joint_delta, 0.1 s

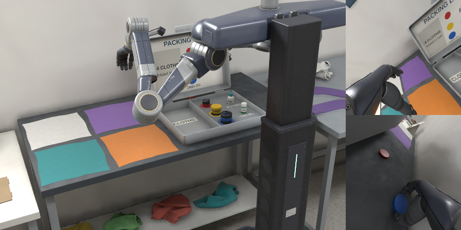R joints 2 72 -63 2 104 -63 -99, 690 -106 16, 16 -1 -99, 18 98 2, 51, tips 15 13 125, 24 80 125, 7 79 125, -10 40 66, -21 39 59. L joints 103 71 -50 121 85 -97 8, 329 401 293, 0 0 -100, -100 0 0, 96, tips 15 12 123, 21 -106 124, 4 -106 125, -13 -107 122, -28 -104 102. Torso joints 636. Base. Camera -1223 949 924, 81 -37 -45, -43 -90 -3

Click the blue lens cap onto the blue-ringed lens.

R497500501493500500495487t502515498i499493499m500495499r500500498l500500498 L499501500500500500501500 B500500500
